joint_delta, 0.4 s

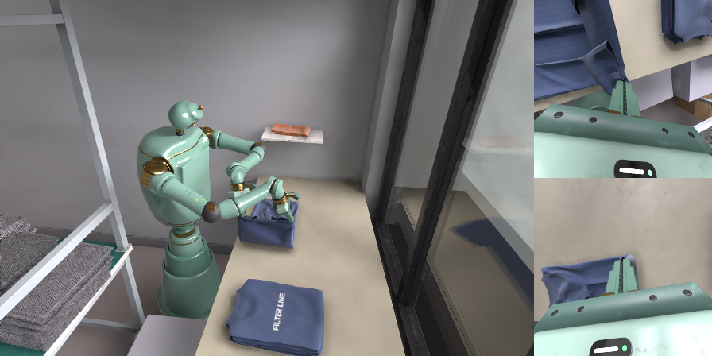R joints 74 14 -61 71 83 -95 -113, 632 -52 1005, 36 21 -91, 21 -97 -14, 3. L joints 86 9 -89 109 92 -92 -69, 396 -87 1005, 23 -30 -93, -31 -92 22, 3. Torso joints 364. Base. Camera 877 -1266 1877, -25 85 -47, 96 29 1

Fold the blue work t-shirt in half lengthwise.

R524458508508507501530497 L571573518544658471593503 B500500500
